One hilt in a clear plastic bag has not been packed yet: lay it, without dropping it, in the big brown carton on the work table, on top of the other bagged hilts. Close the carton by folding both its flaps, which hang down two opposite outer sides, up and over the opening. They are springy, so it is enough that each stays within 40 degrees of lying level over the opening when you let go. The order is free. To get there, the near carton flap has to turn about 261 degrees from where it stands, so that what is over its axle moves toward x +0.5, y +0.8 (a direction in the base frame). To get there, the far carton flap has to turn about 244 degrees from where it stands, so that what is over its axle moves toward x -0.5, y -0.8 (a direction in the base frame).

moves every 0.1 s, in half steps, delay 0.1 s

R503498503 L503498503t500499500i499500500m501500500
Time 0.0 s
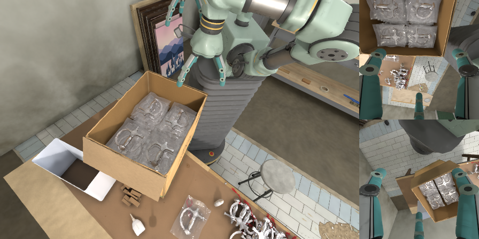C554 R517580432500600500513500401142t500418647i571541647m429541647e534525500 L530591359500600500487500599142t500582647i571459647m429459647e597539338

R497500500497496500500 L505502491499496501500t500491500i492505500m508505500
R490502496494492497500 L507506474497488503500t500488500i490506500m510506500
R478506491488486495500 L513516447496476507500t500489500i490506500m510506500
R468510484483480492500 L519526426495466509500t500492500i491505500m509505500
R457516479477474490500 L527536405495458512500t500494500i490505500m510506500
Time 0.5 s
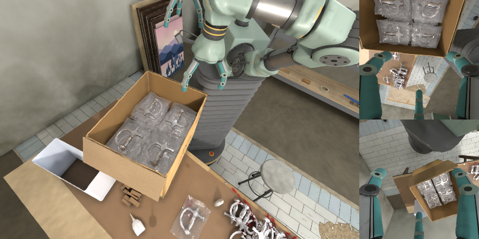C554 R514581430502600496518495402142t500418647i571541647m429541647e532526501 L531593353498600499478501597123t500570647i560465647m440465647e599541336

R447520475473470488500 L532544391494452513500t500495500i490506500m510506500
R437526475470468489500 L535554385494448513500t500495500i490506500m510505500
R431530475467468489500 L537560385494448513500t500493500i490506500m510506500
R425536475464468492500 L539566389496448513500t500492500i490506500m510506500
R423540478461470492500 L541572393496450513500t500492500i490506500m510506500
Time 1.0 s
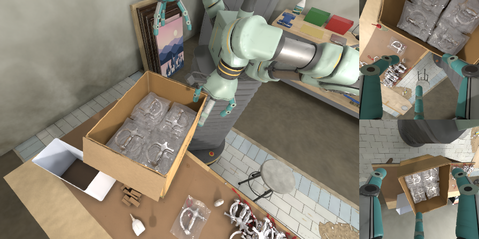C554 R501587423515596476539472412142t500418647i571541647m429541647e516537504 L538605327489599493443500582095t500560647i546474647m454473647e613555327

R417546481460472493500 L541578396495450512500t500492500i496502500m504502500
R414554484460474496500 L539584401495452512500t500491500i496502500m504502500
R410560488460478499500 L537592406495452512500t500491500
R410566491460482502500 L536598411496454513500t500499500
R412572498462486503500 L532602415495454512500t500494499i487507497m513507497
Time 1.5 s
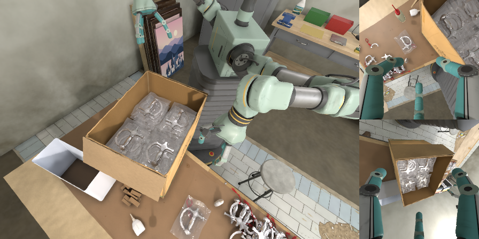C554 R481598418526584452554446435142t500418647i571541647m429541647e499557508 L546625304484598486417494555075t500547647i538478647m462478647e625570323

R417576502463490504500 L526606418495456512500t500496500i499501500m501501500
R420580508466492507500 L521610424494458513500t500489498i489506497m511506497e509556484
R423584511469496507500 L515612427492460515500t500498500i505497501m495497501e501558482
R430580514473498508500 L508608435491462513500e493554480
R443572515478500507500 L503602443492466512500
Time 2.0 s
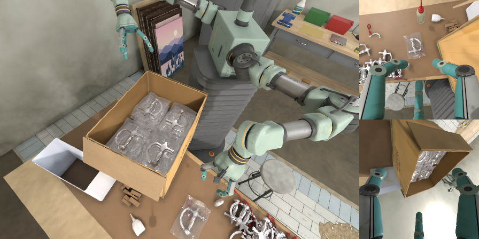C554 R462616417528570434561434456142t500418647i571541647m429541647e488579513 L550650285480595476404486525060t500540646i532481646m468481646e630582320

R454558515483500506500 L501584455491472510500
R467548513487500505500 L498566466492480509500
R481530509492500503500 L500540479495488506500
L501518490497494503500i501500500m499500500
hold
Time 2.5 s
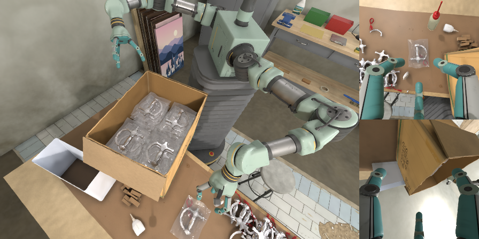C554 R453628419525563426563431464142t500418647i571541647m429541647e485593516 L550667276479592468402481509069t500542646i537479647m464479647e627590317

hold
hold
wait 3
R504496504 L503494506
R506494505
hold
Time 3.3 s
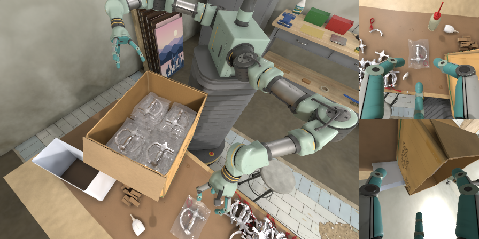C554 R453628419525563426563432464142t500418647i571541647m429541647e485594516 L550667276479592467402480508069t500542646i537479647m463479647e626590317

hold
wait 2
R501502501 L501500501
R503510503e500512494 L501510501e496518496
R503524503e500526494 L501524501e496532496
R503540503e498540496 L503540503e494544497
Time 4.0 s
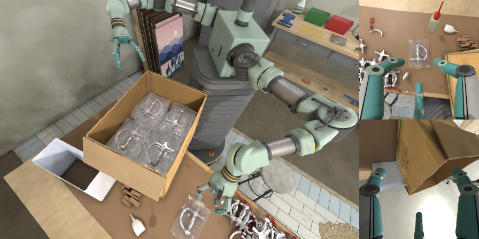C554 R453629419525563426563432464142t500418647i571541647m429541647e485594516 L550667276479592467402480508069t500542646i537479647m463479647e627591317

R503550503e498550496 L503548503e493546496
R503544503e498544496 L502542504e494542497
R502536504e498540496 L500536503e494540497
R502530504e500536494 L502530504e496538499
R503534503e500540494 L503534503e494542497
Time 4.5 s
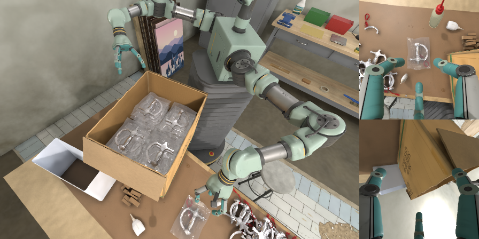C554 R453639419525563426563431464142t500418647i571541647m429541647e485603516 L550677276479592467402480508069t500542646i537479647m463479647e626600316

R503534503e500540494 L503534503e496540499
R503536503e500540494 L501534501e496542499
R501538501e500544494 L501538501e493546499
R501546501e500550494 L501544501e494550497
R503544503e500548494 L503544503e494548497
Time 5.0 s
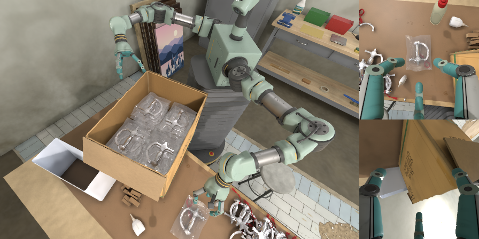C554 R453648420525563426563432464142t500418647i571541647m429541647e485612516 L550686276479592467402480508069t500542646i537479647m463479647e626609316

R503544503e498548496 L501544501e494548497
R503538503e498544496 L503538503e496544499
R503534503e500542494 L501534501e496542499
R503538503e500544494 L503538503e496546499
R503540503e500546494 L502538504e496548499
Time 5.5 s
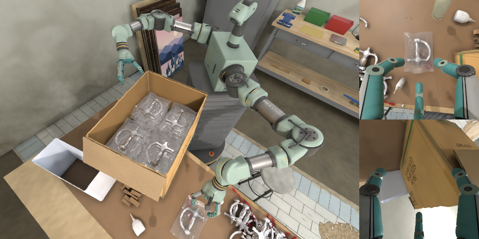C554 R453658420525562426563432464142t500418647i571541647m429541647e485623516 L550696276479592467402480508069t500542646i537479647m463479647e626619316

R503532503e500542494 L500530503e499548499
R501516501e500526494 L501516501e497532500
L501504501
R503498503
hold
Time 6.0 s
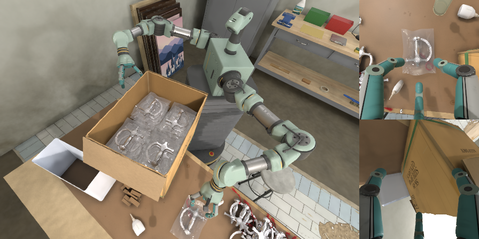C554 R453664419525562426563432464142t500418647i571541647m429541647e485630516 L550703276479592467402480508069t500542646i537479647m463479647e627627317

hold
hold
L501516501
L503534500
L503560500
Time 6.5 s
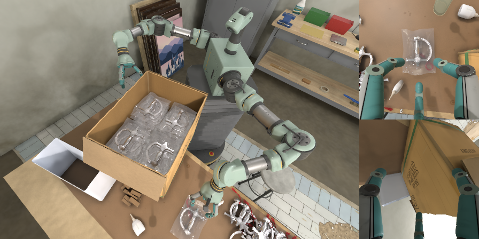C554 R453664420525563426563432464142t500418647i571541647m429541647e485630516 L550703276479592467402480508069t500542646i537479647m463479647e627627317

L501576499500498500500
L500584500
L501580501
L501568501
L503554503
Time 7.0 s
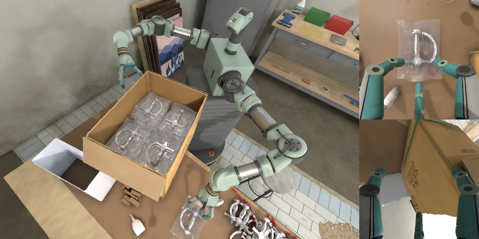C554 R453664420525563426563432464142t500418647i571541647m429541647e485630516 L550720275479592467402481507069t500542646i537479647m463479647e622631314

L501540501
L501528501
L501516501
hold
Lm496498501
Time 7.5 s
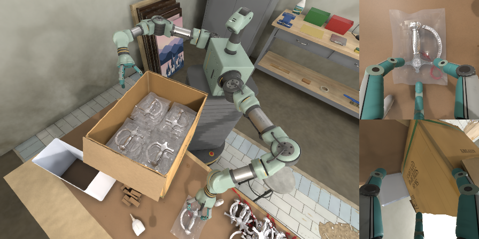C554 R453664420525562426563431464142t500418647i571541647m429541647e485630516 L550729275479592467402480507067t500543646i537479647m466480646e618634312

hold
Lm494497502
hold
Lm492498502
Lm492498502
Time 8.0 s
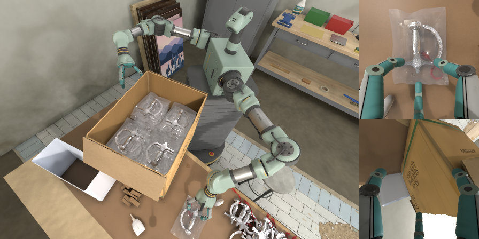C554 R453664420525563426563432464142t500418647i571541647m429541647e485630516 L550729275479592467402480507068t500543646i537479647m466479646e618634312

Lm492498502
Li499499500m492498502
Lt500500501m492498501
hold
Lm491498501
hold
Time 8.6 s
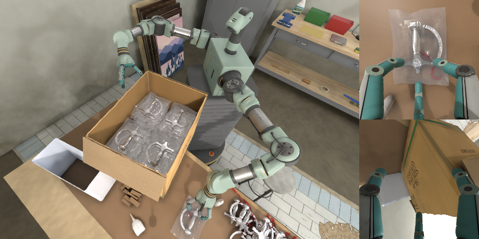C554 R453664420525563426563432464142t500418647i571541647m429541647e485630516 L550729275479592467402480508069t500543647i537478647m464479647e618634312

Lt500501500m491498501
Lm490498501
hold
Li500501500
hold
Lm490497500
Lt500498500i498502500m496500501
Lt500495500i496503500m503502500
L502506504m504502500
Lt500495500i496502500m504502500
L501506501t500495500i495502500m504503500
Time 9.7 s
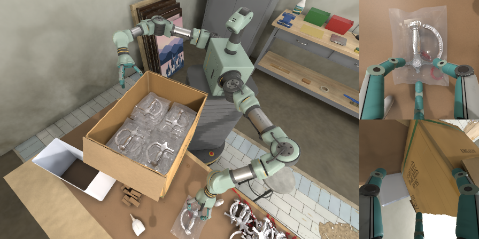C554 R453664420525563426563431464142t500418647i571541647m429541647e485630516 L550730275479592467402480507065t500541647i536480647m466480646e618634312

L501506501t500494500m504503500
L501508501t500499500i495502500
Lm504503500
L501508501i499500499
L500510503m504502500
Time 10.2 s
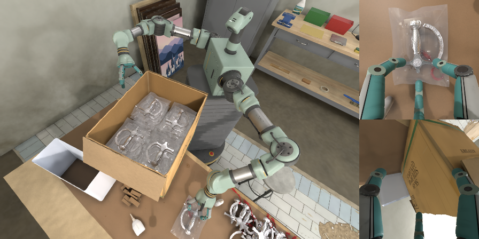C554 R453664420525562426563431464142t500418647i571541647m429541647e485630516 L550730275479592467402480507062t500541647i535481647m469482646e618635312

Lt500493498i492503498m505503499
L500510500t500487497i483508496m512507496
L500512500t500481495i476513493m519512493
Li477512493
L501510501t500483496i479511493m517511494
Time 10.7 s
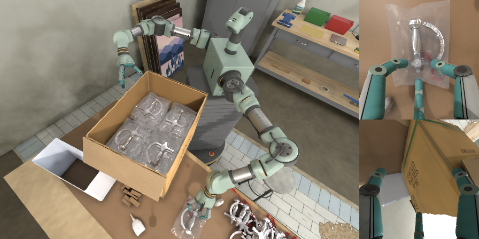C554 R453664420525563426563431464142t500418647i571541647m429541647e485630516 L550731275479592467402480507048t500535646i530484645m477486644e617635312

L503510503t500484495i480510493m514508494
L501512501
L501514501t500484495i480510493m514508494
hold
L503514503m513507495
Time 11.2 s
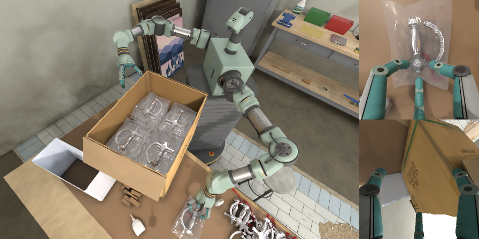C554 R453664420525562426563431464142t500418647i571541647m429541647e485630516 L550731275478592466402480507042t500533645i528485645m480489643e617635312

Lm513507495
L501516501t500484496
hold
Li480510493m513507495
L503514500
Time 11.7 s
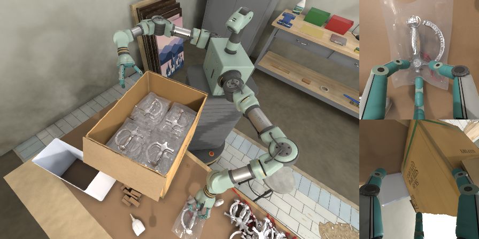C554 R453664420525562426563431464142t500418647i571541647m429541647e485630516 L550732275478592466402479507040t500531646i528486645m481489643e617635312

Lt500484495
Li480510492m513507494
hold
Li480510492
Lm513507494
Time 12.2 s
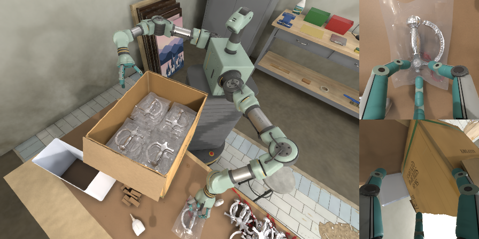C554 R453664420525562426563431464142t500418647i571541647m429541647e485630516 L550732275478592466402479507038t500530645i527486645m482490643e617635312

hold
L503510500
L503506500
L503500500t500485495
L503494500i480509492m514507494
L503488500t500485495m514508494e504502501
